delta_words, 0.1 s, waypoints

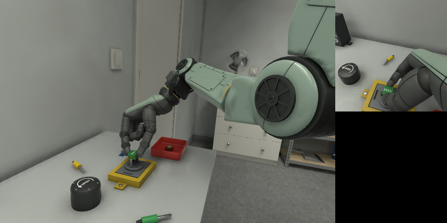R -78 227 497, -9 87 -48, -92 11 37, 7, tips 20 37 149, 21 72 150, 8 54 76, -14 51 68. Camera 296, 1 23 97, 100 -6 0

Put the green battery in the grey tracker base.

R left 1 down 1 tipaway 0 close 7t501512496i502488496m500500500r500499501
